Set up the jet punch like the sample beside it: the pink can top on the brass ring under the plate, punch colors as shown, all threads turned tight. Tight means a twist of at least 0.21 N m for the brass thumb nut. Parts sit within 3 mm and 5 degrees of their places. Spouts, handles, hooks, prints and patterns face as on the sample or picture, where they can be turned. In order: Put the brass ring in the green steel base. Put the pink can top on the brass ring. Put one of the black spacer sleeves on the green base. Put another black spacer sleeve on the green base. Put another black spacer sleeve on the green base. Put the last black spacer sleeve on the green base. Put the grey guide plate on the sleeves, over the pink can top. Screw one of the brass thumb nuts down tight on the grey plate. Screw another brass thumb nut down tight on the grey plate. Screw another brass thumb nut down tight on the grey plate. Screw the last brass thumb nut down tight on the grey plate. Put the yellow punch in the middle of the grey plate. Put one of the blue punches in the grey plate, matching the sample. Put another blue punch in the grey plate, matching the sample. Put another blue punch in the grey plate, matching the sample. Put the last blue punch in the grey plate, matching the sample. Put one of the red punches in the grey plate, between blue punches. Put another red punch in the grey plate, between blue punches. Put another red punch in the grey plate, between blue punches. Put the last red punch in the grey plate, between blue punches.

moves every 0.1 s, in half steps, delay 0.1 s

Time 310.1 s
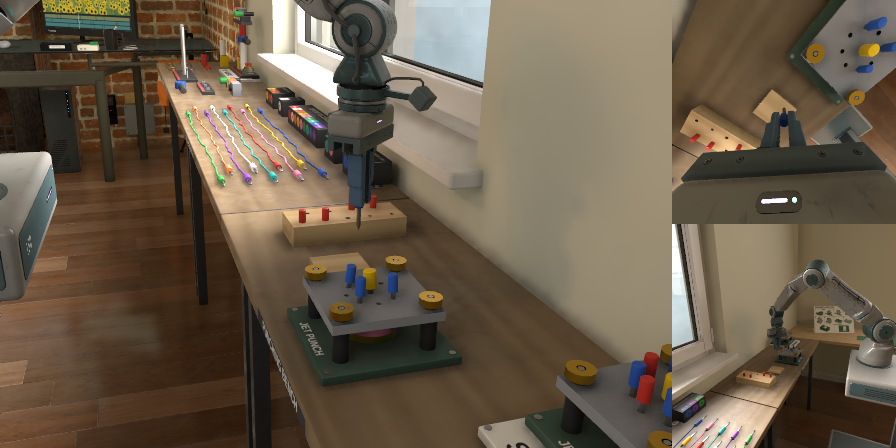C520 R509574466500600500453500412011e440466486

R521502396e536510451
R520512402e538514451
R514522425e535518461
R510524451e524518474
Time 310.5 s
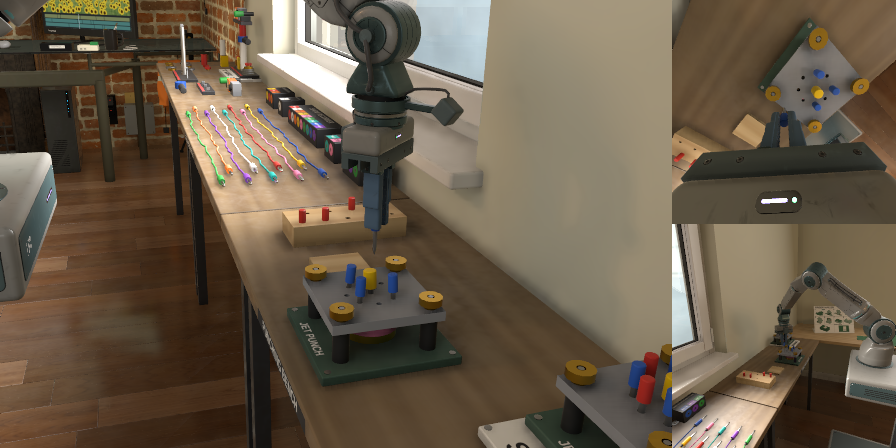C520 R513576444500600500453500412011e447469476

R504514474e514510488
hold
hold
R500500502
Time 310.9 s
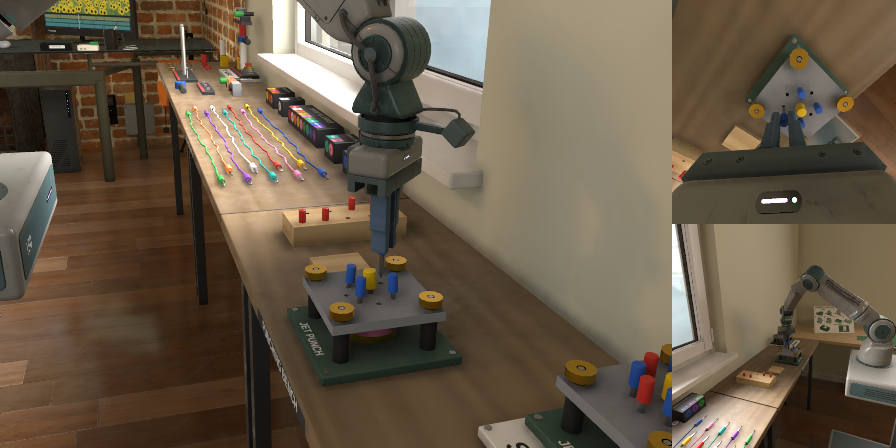C520 R514578440500600500453500412011e449470474

hold
hold
R502504502
R502508502
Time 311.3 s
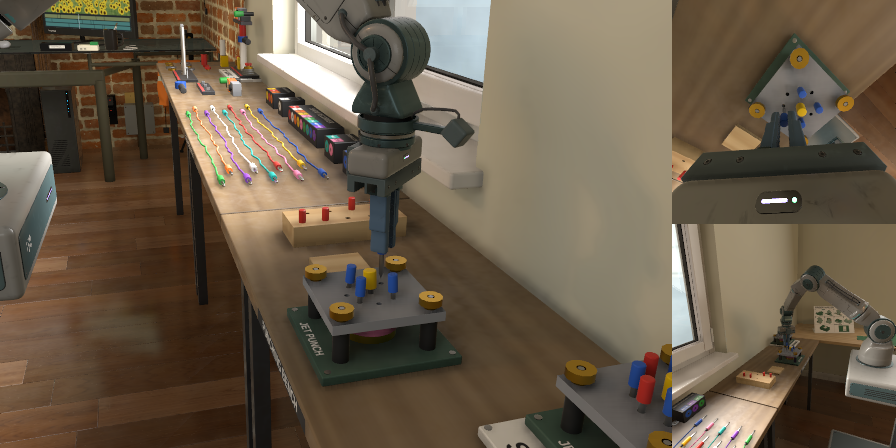C520 R514579440500600500453500412011e449471474

R502514500
R500518500
R500522500
R500524500
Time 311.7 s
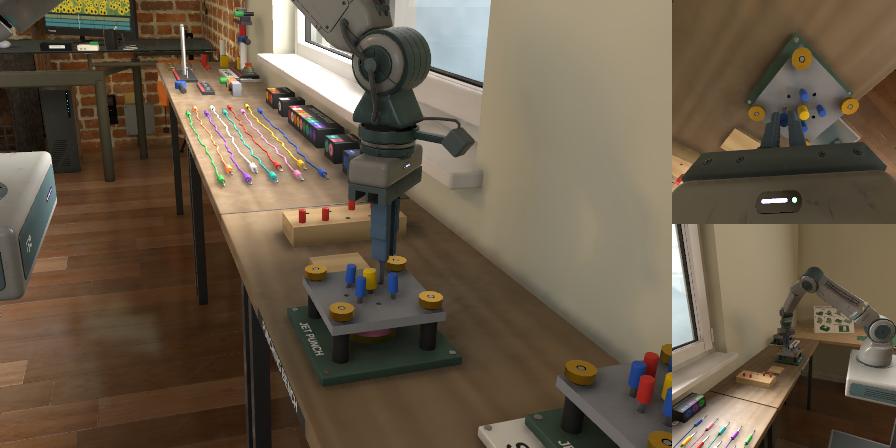C520 R514582440500600500453500412011e450472474

R500520500
R500516500
hold
hold
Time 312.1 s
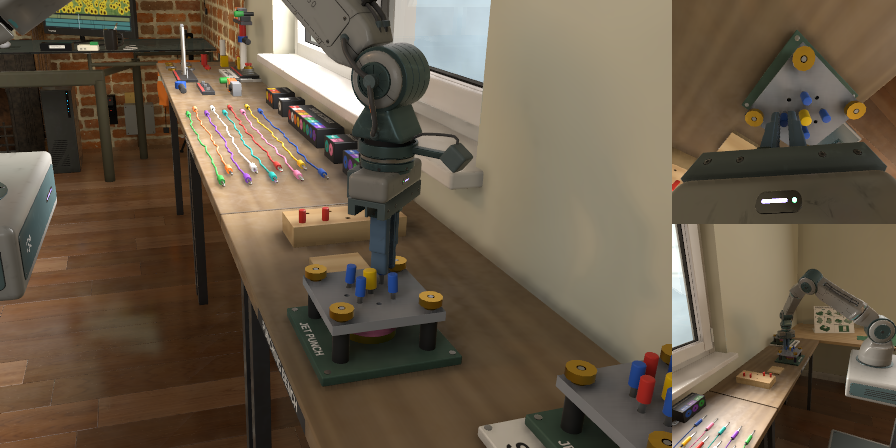C520 R514586440500600500453500412011e452474474

hold
R500500500500500500510
R500500500500500500508
hold
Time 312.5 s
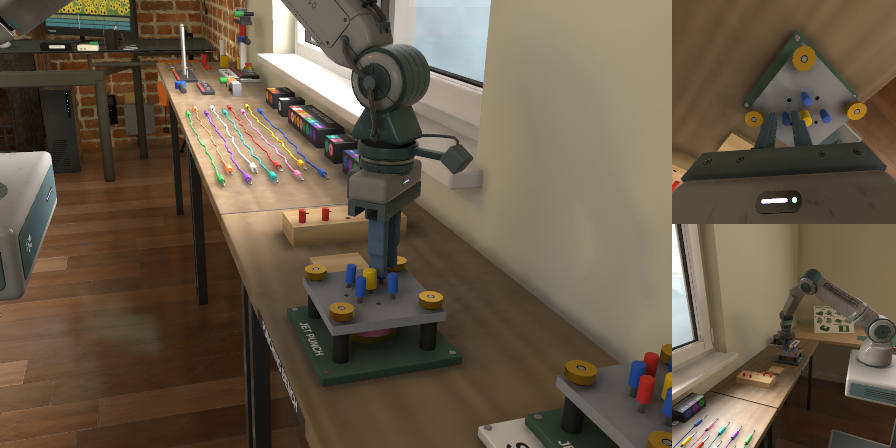C520 R514586440500600500453500412021e452474474

R500494500
R500486500
R500478500
R500474502
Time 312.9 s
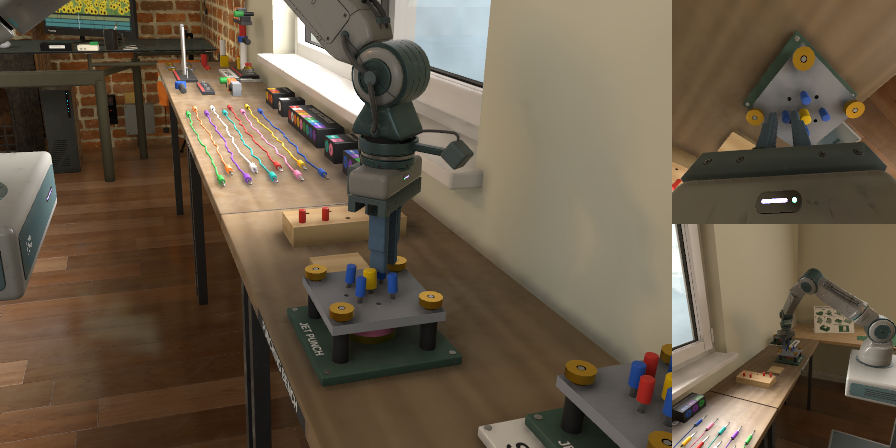C520 R514583440500600500453500412019e451473474

R494476515502506500500
R486482534502512500500
R476492561500518500500
R467500582500524500509e462492559
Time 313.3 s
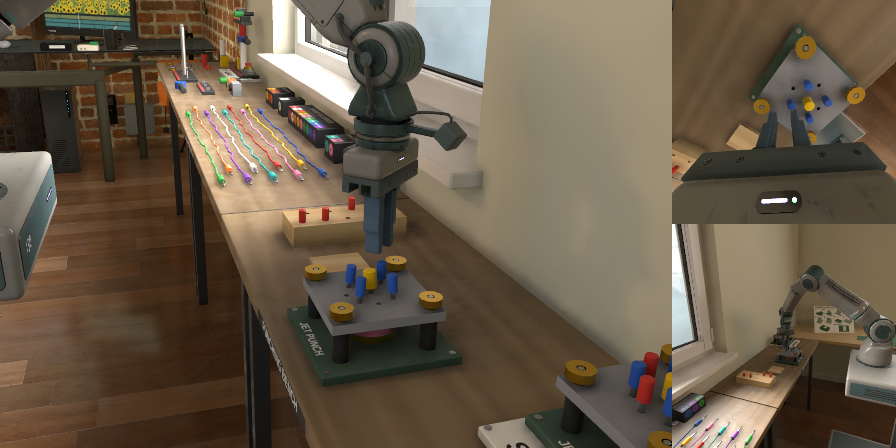C520 R513579445500600500448500415019e448470476

R461508595500528500500
R460512599500530500500
R462512599500532500500
R460514601500532502500
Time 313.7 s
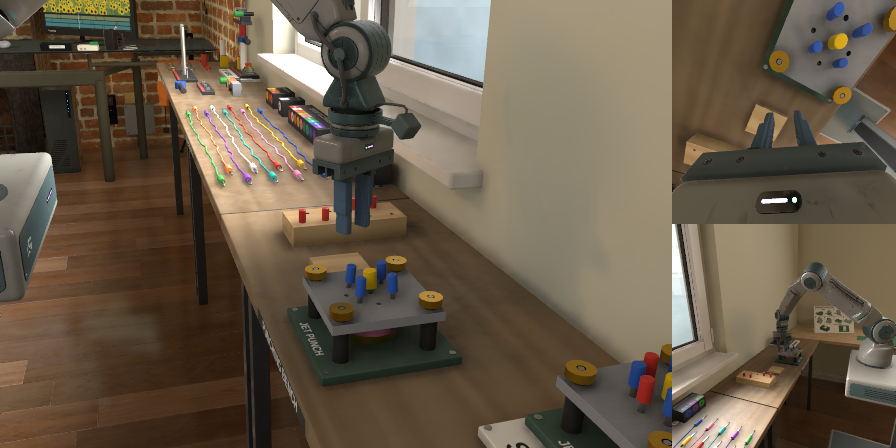C520 R504581465500600500431500427028e440469489

R460514601500530502500
R460514599500530500500e454510561
R462512597500530500500e452512559
R460514599502530500500e451514555
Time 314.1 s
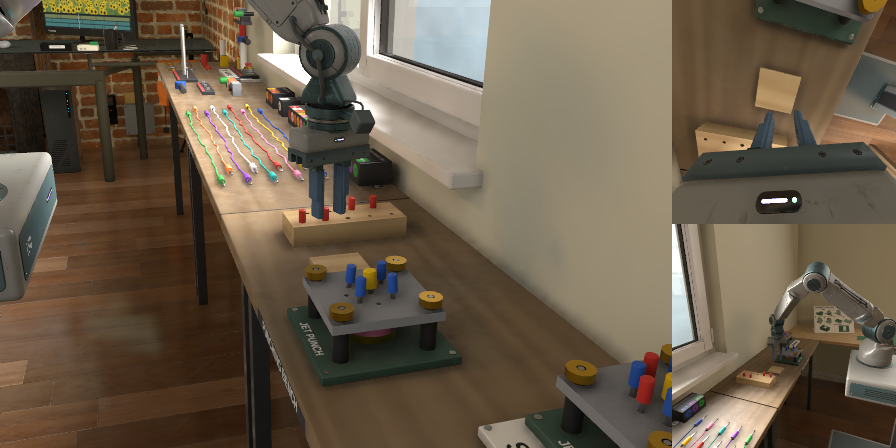C520 R495584489500600499415500447028e427471505

R462514597502530500500
R463514591500528500500
R470516572500522500500
R480516549500516500500
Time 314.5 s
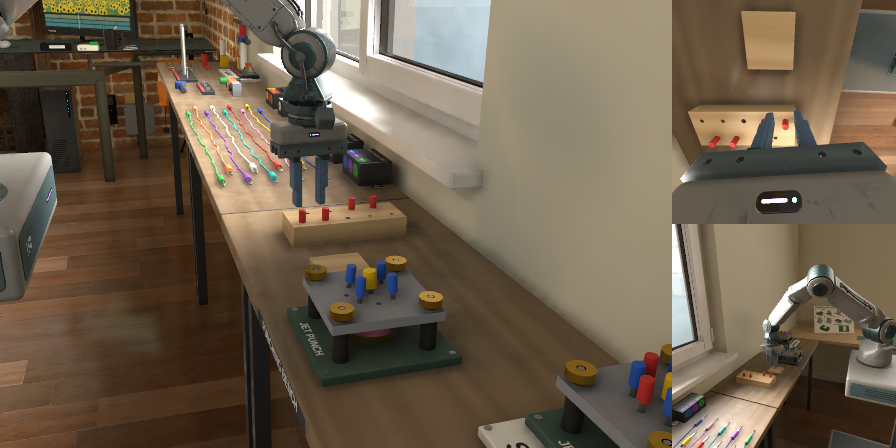C520 R488587507500600500407500464028e420473513

R490510525
R496502510502502500500
hold
hold
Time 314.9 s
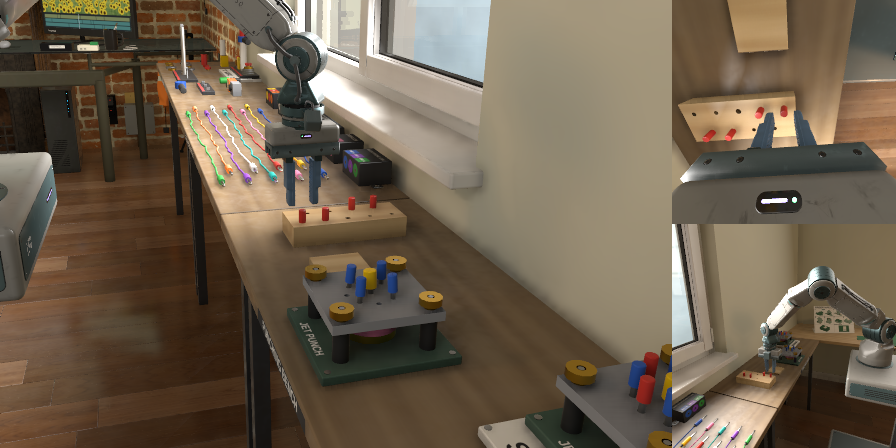C520 R486589511500600500405500469028e417475516

hold
hold
R500524498
R500544498
R500538498
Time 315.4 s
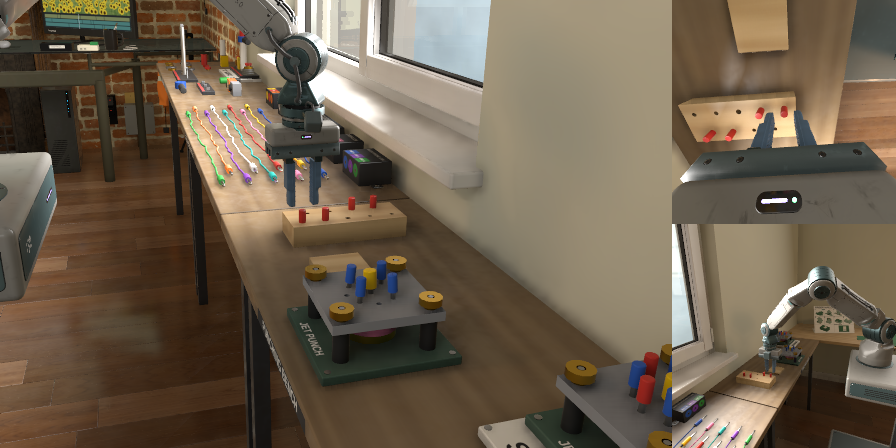C520 R486592511500600500405500469028e419478516

R498518500
hold
hold
R502500500500500500491
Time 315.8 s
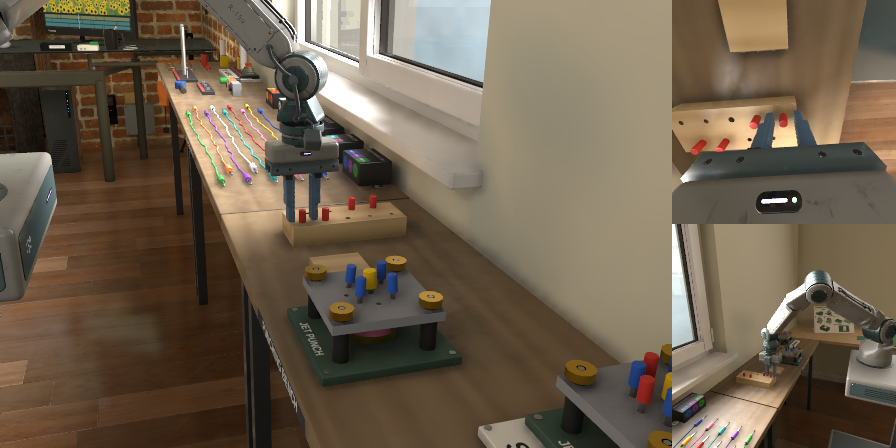C520 R486596511500600500405500469028e420479517

hold
hold
hold
R500500500500500500481
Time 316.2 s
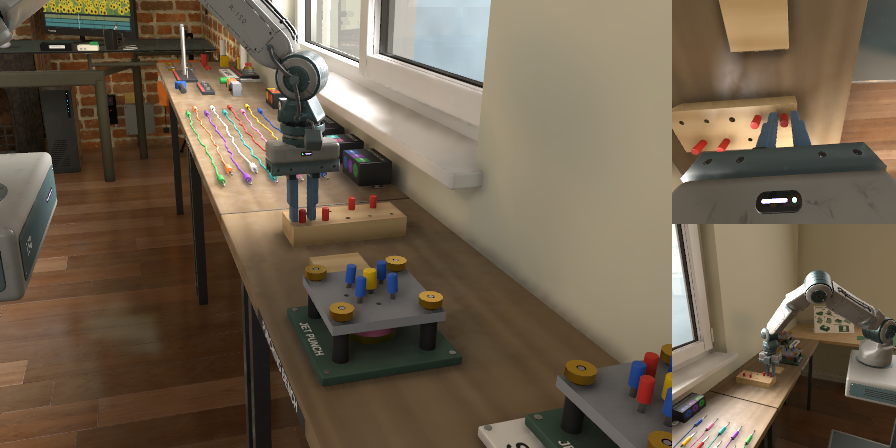C520 R486596511500600500405500469019e420479517

hold
hold
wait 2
R498496500
R498490498
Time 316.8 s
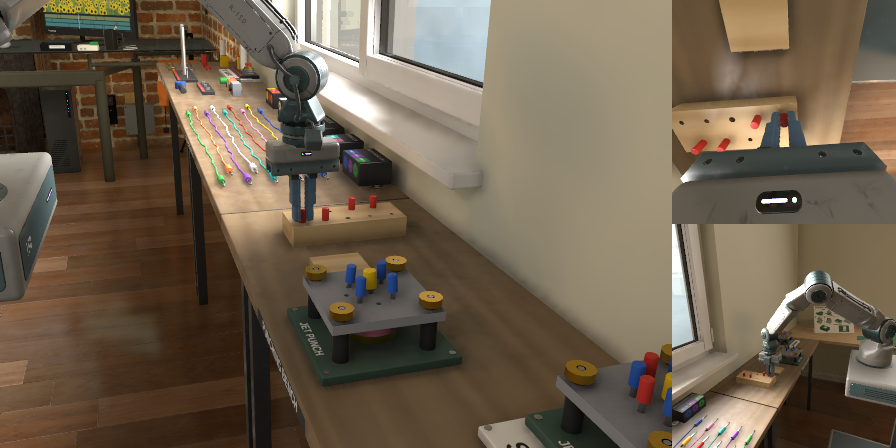C520 R486596511500600500405500469011e420479517

R500482498
R500478500
R500474500
R500472500e486490502
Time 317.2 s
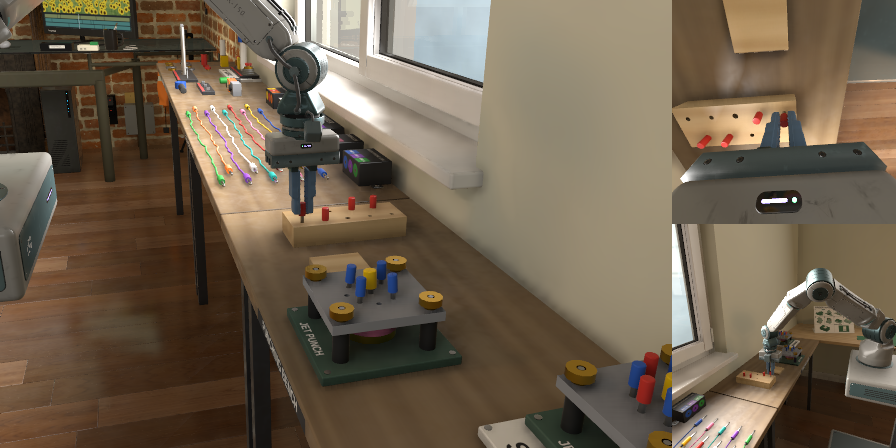C520 R486592511500600500405500469011e419477516

R500468500
R500466498
R501464492
R505464479
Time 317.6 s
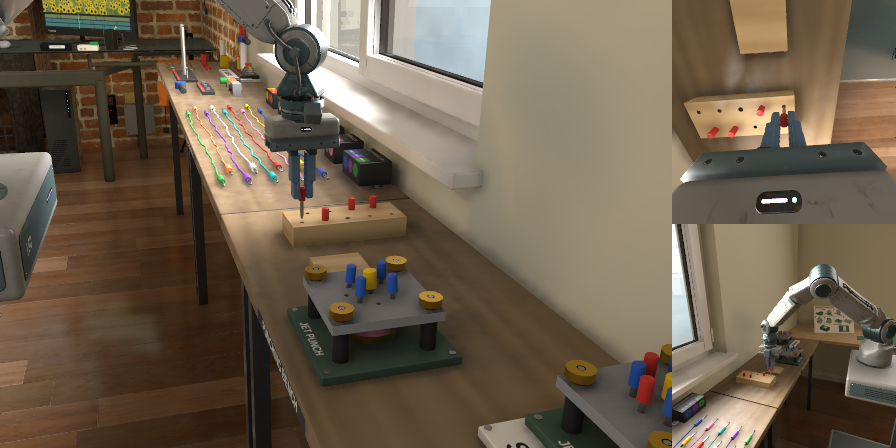C520 R486585511500600500405500469011e416474516

R509466455
R515468430
R520470410500502500500
R522474402
